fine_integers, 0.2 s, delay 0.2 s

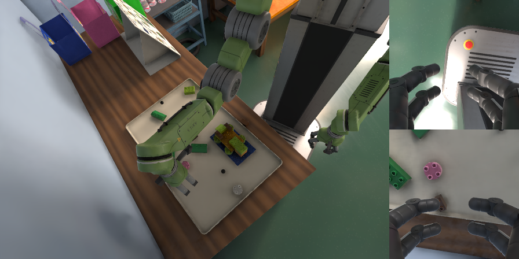R 612 -200 845, 0 0 -100, 12 99 0, 34, tips 19 -25 131, 18 26 130, -18 25 130, -18 -26 130. L 125 192 559, 0 0 -100, 11 -99 0, 40, tips 18 28 146, 18 -28 146, -18 -28 146, -18 28 146. Base. Camera 642 17 1516, -28 -36 -89, -54 82 -17
61244,-19977,84547,1937,31309,-9,3446,1857,-2472,13059,1842,2574,13019,-1842,2541,13026,-1842,-2574,13038,12481,19216,55924,31351,1732,-20,3962,1842,2795,14618,1842,-2767,14637,-1842,-2767,14637,-1842,2768,14636,0,0,0

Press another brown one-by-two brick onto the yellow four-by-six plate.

62291,-22403,83138,10900,29384,15,2944,1856,-2351,13068,1842,2327,13032,-1842,2376,13033,-1842,-2396,13046,12492,19210,55923,31361,1733,-23,4013,1842,2817,14624,1842,-2824,14642,-1842,-2823,14642,-1842,2825,14640,-5,-1,1
